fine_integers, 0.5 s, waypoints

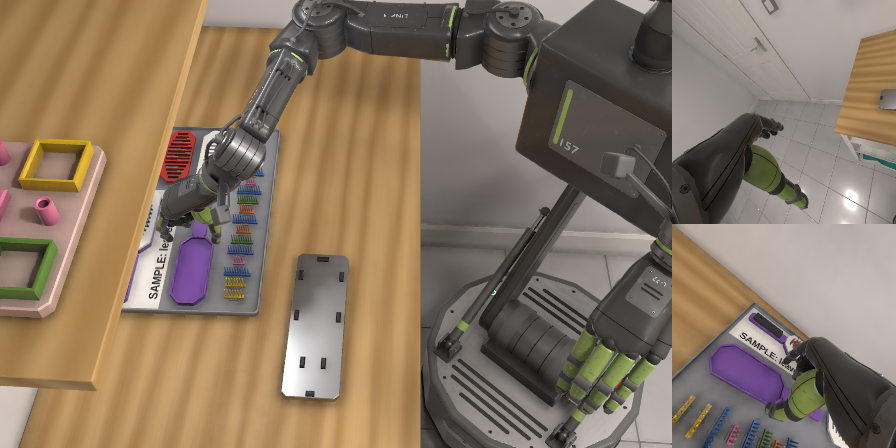R 566 -456 50, 0 0 -100, 67 -74 0, 44, tips 15 6 125, 15 87 125, 6 44 74, -10 41 66, -21 39 59. L 463 200 352, 0 0 -100, -100 0 0, 96, tips 15 12 123, 21 -106 124, 4 -106 125, -13 -107 122, -28 -104 102. Base. Camera 938 278 1087, -43 -44 -79, -70 71 -1
56552,-45588,5022,-29296,-11276,-14,4415,1531,621,12478,1544,8679,12529,630,4392,7448,-963,4068,6612,-2113,3928,5929,46332,19995,35155,22208,-22199,-22,9600,1505,1200,12308,2108,-10564,12424,399,-10618,12530,-1253,-10691,12154,-2813,-10436,10222,0,0,0

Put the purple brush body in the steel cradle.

56258,-45534,1851,-29295,-11281,-19,4355,1528,646,12478,1547,8698,12529,631,4401,7449,-967,4075,6629,-2075,3927,5998,46356,19986,35149,22208,-22199,-39,9600,1505,1200,12308,2109,-10564,12424,399,-10618,12530,-1253,-10691,12154,-2813,-10436,10222,-1,7,2
